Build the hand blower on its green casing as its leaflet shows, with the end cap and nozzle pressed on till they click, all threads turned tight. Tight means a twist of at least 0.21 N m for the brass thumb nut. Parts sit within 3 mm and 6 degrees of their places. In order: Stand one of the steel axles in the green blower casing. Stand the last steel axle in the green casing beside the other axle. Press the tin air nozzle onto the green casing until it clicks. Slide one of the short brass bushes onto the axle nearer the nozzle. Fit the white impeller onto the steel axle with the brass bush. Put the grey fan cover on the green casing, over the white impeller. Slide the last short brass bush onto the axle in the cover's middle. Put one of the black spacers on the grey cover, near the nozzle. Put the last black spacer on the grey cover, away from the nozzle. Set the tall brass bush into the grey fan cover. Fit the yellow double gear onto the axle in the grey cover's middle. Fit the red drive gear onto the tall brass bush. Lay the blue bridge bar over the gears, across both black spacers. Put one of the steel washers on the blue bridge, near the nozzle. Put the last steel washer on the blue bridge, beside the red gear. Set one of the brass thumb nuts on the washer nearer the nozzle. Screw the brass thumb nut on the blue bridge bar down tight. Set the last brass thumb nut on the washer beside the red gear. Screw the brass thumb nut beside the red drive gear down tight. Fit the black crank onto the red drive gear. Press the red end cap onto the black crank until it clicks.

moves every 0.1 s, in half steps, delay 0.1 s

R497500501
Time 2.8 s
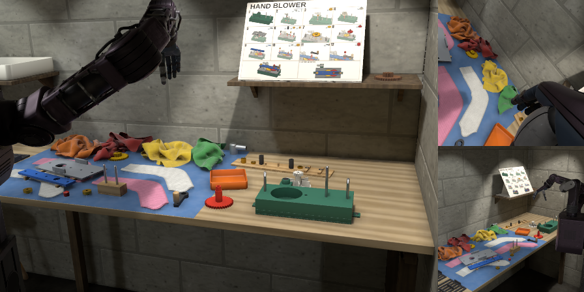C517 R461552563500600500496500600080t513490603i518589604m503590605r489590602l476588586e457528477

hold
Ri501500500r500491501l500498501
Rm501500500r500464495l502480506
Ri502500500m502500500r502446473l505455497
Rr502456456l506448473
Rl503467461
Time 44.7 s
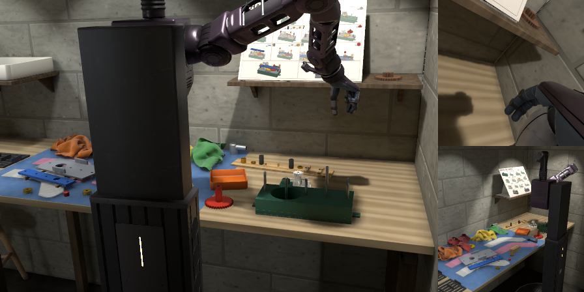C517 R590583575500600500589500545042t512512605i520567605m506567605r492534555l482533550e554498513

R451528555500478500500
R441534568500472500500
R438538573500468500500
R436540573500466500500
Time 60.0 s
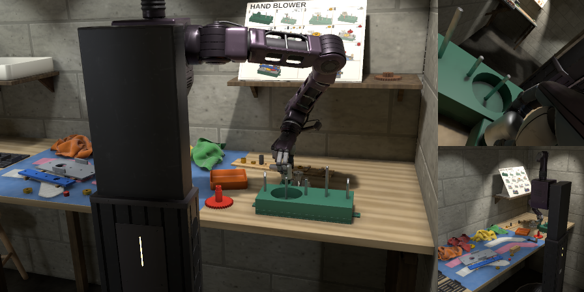C517 R549629579497600491447491415025t513521604i519559605m504559605r492536547l482535543e574539562

R494510498
R496510499
R498506499t503534485i499482494
hold
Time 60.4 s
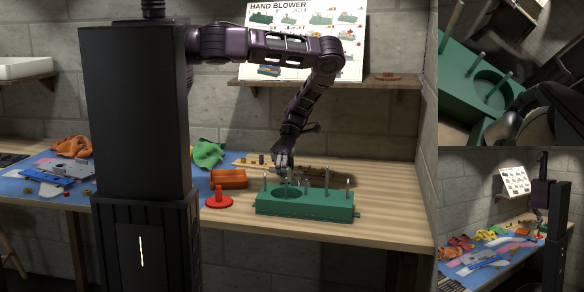C517 R548631578497600491448491415025t513521604i519559605m504559605r492536547l482535543e573541563

R497500501
hold
hold
hold
R498506499
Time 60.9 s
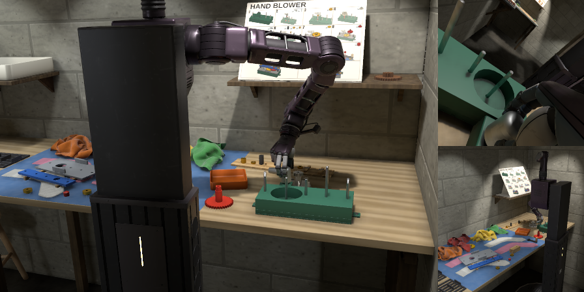C517 R548632578497600491448491415025t512521604i521559605m505559605r492536547l482535543e573541564

R498512499
hold
R498502499
hold
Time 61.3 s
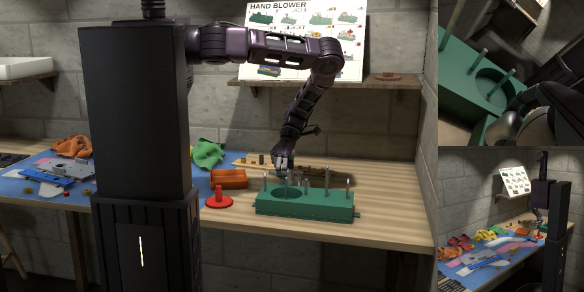C517 R548633578497600491448491415025t512521604i521559605m505559605r492536547l482535543e573541564

hold
R497500501500492500500
R497500501500484500500
R498500499500480500500
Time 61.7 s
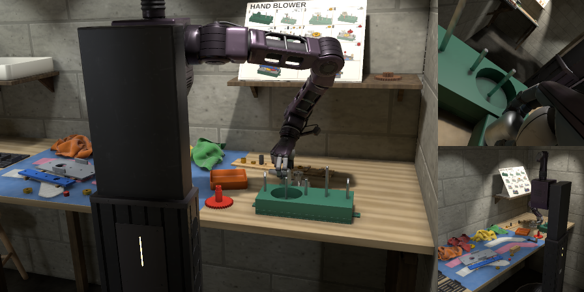C517 R548633578497600491448491415025t512521604i521559605m505559605r492536547l482535543e573541565

R498500499500478500500
R497500501500480500500
R497500501500484500500
R498500499500490500500
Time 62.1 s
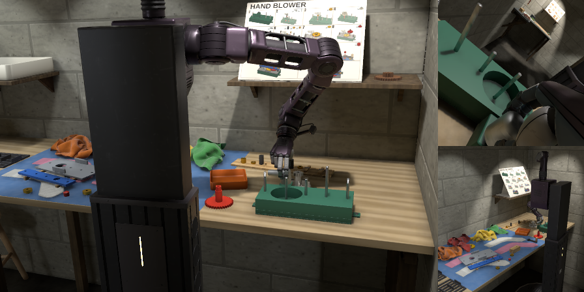C517 R548633578499600491463491407025t511521604i521559605m505559605r492536547l482535543e573542567

hold
hold
R498504499
R498508499t505534485i497481493
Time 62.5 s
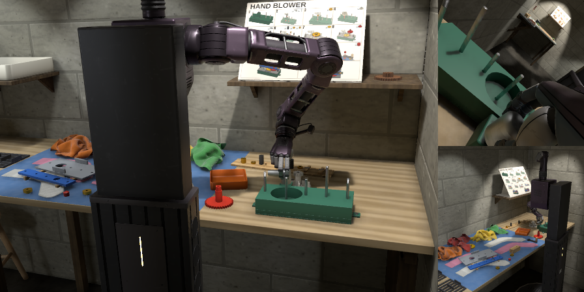C517 R548633578499600491467491406025t511521604i521559605m505559605r492536547l482535543e572542567

R498512499
R498516499
R498518499
R497518501i497484496m500484494
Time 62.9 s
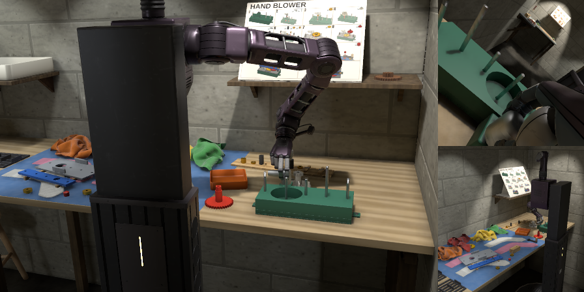C517 R548634578499600491467491406025t512520604i521558604m505558605r492536547l482535543e572543568

hold
R498518499
R498518499
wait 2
R498512499
R498506499
R498502499
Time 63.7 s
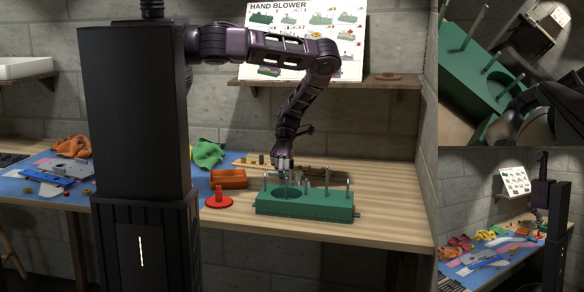C517 R548634579499600491468491406025t512521604i521559605m505559605r492536547l482535543e572543568

R496498499
R496496499
R496496499
hold
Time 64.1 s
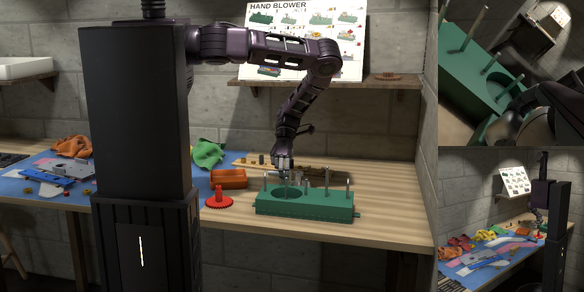C517 R548633578499600491468491406025t512521604i520559605m505559605r492536547l482535543e572543567

R496496499
hold
hold
R496494499
R498492499
R498492499
R496492499501500498500
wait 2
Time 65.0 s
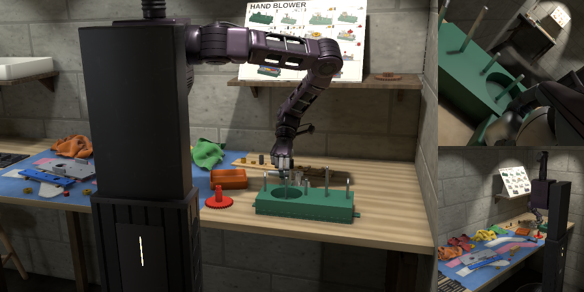C517 R548633578499600491468491406025t512521604i520559605m505558605r492536547l482535543e572542567

R498496499
R498500499t503527490i498488496m500487495
Rt501510498i499496499m500495499
Rt500499500i500501500m500501500
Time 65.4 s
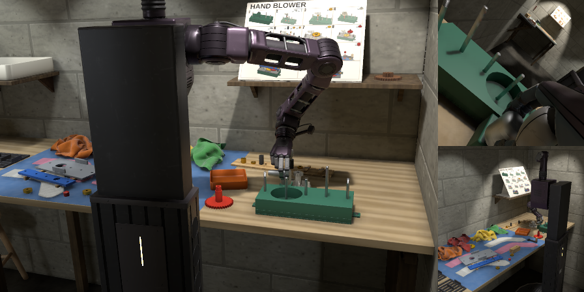C517 R548633578499600491468491406026t512520604i520559605m505559605r492536547l482535543e572542567

Rt500497500i500503500m500503500
Rt500496499i500505500m500505500
R497500501t501492500i500509500m500509500r500500501l500500502
Rt501494500i500505500m500506500r500498505l500499503
